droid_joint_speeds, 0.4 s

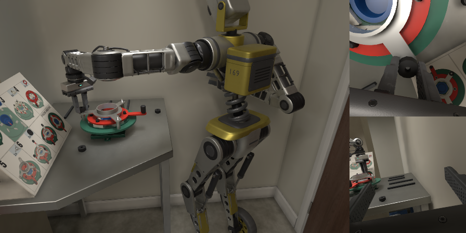R joints -46 -3 13 136 -67 63 -100, 256 -110 138, 60 76 25, 78 -63 5, 110. L joints 47 96 -52 93 -86 84 -167, 336 549 111, 1 0 -100, -25 97 0, 27. Torso joints 432. Base. Camera -626 771 514, 72 -53 -44, -59 -80 -1

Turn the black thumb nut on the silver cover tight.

[0.00, 0.00, 0.00, 0.00, 0.00, 0.00, 0.00, 0.00, -0.01, 0.00, 0.01, -0.01, 0.00, 0.00, 0.19, 1.00, 0.000, 0.000, 0.000, 0.000]
